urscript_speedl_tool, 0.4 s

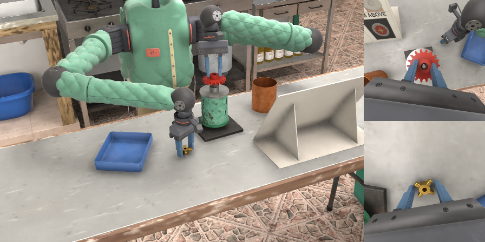R -33 904 1311, 0 100 0, -65 0 -76, 51. L 86 682 1486, 0 91 -42, -100 0 -1, 33. Camera 919, -3 51 86, 100 5 0

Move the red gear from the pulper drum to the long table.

speedl(in_tool([0.000, -0.001, -0.016, 0.00, 0.00, 0.00]), a=5) # right
rq_move(136) # right
speedl(in_tool([0.041, -0.025, -0.115, 0.02, -0.01, -0.04]), a=5) # left
rq_move(254) # left
